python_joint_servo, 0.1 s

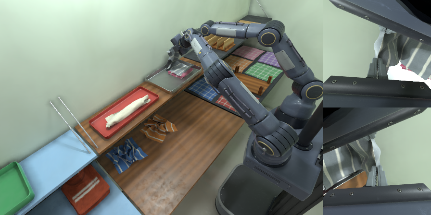R joints -32 52 -35 50 8 33 -79, 777 -74 497, 80 12 -59, 60 -13 79, 4. L joints -13 57 33 44 -74 50 -40, 776 11 499, 81 -9 -58, -59 -15 -79, 2. Torso joints 591. Base. Camera 45 778 1013, 56 -47 -69, -71 -70 -10
right.servo_j([-0.559, 0.905, -0.611, 0.870, 0.142, 0.570, -1.378])
right.gripper.move(0.004)
left.servo_j([-0.219, 0.994, 0.578, 0.760, -1.294, 0.866, -0.696])
left.gripper.move(0.002)
torso.move(0.591)
base.move(0.000, 0.000, 0.000)

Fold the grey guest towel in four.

right.servo_j([-0.581, 0.884, -0.629, 0.852, 0.124, 0.562, -1.357])
right.gripper.move(0.002)
left.servo_j([-0.243, 0.970, 0.566, 0.740, -1.306, 0.857, -0.687])
left.gripper.move(0.001)
